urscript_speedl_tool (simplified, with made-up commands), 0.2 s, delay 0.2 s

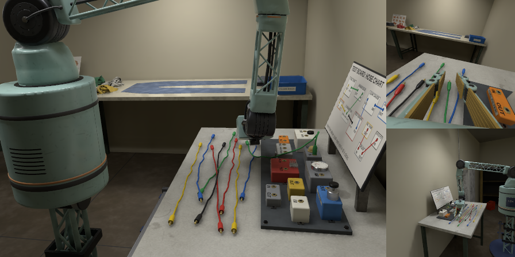R 203 459 1302, 3 42 91, 100 0 -3, 37. Base. Camera 501, -2 31 95, 100 5 0

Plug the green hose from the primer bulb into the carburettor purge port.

speedl(in_tool([-0.042, 0.001, 0.018, 0.00, 0.00, 0.00]), a=5)
rq_move(223)
set_base([0.000, 0.000, 0.00])
